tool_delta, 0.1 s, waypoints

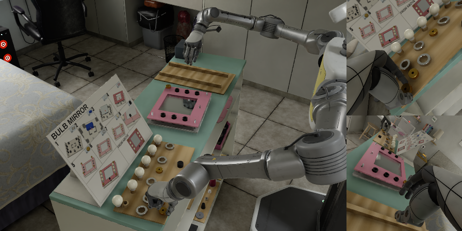R 92 792 1570, -10 98 -14, -57 -17 -80, 36, tips 14 25 134, 26 77 135, 7 77 135, -11 43 72. L -39 892 719, 0 100 0, 85 0 -53, 11, tips 15 -30 134, 17 -66 136, 7 -47 73, -11 -44 65. Base. Camera 1740, 0 59 81, 100 1 0

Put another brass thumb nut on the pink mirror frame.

R500499500500500501501t500500500i500501500m500500500r500500500 L529477442500500500489t501488497i502511497m500500496r500498496 B500501500
